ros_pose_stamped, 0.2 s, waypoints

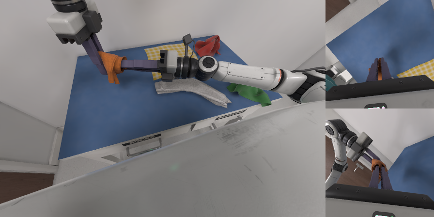R 476 -9 901, 41 91 -1, 49 -23 -84, 8. L 508 67 881, 0 0 -100, 91 -42 0, 11. Base. Head -19 58. Camera 135 -22 1138, 50 -17 -85, -32 -95 0
right_pose: {position: {x: 0.4758, y: -0.0088, z: 0.9010}, orientation: {x: -0.710, y: -0.055, z: -0.335, w: 0.617}}
right_gripper: {position: 0.0078}
left_pose: {position: {x: 0.5080, y: 0.0667, z: 0.8807}, orientation: {x: -0.842, y: -0.540, z: 0.001, w: 0.002}}
left_gripper: {position: 0.0105}
base: {forward: 0.0000, left: 0.0000, turn_left: 0.000}
head: {pan: -0.327, tilt: 1.014}

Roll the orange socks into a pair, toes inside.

right_pose: {position: {x: 0.4757, y: -0.0087, z: 0.9011}, orientation: {x: -0.710, y: -0.055, z: -0.335, w: 0.617}}
right_gripper: {position: 0.0089}
left_pose: {position: {x: 0.5105, y: 0.0729, z: 0.8807}, orientation: {x: -0.842, y: -0.539, z: 0.001, w: 0.002}}
left_gripper: {position: 0.0087}
base: {forward: -0.0001, left: 0.0000, turn_left: 0.000}
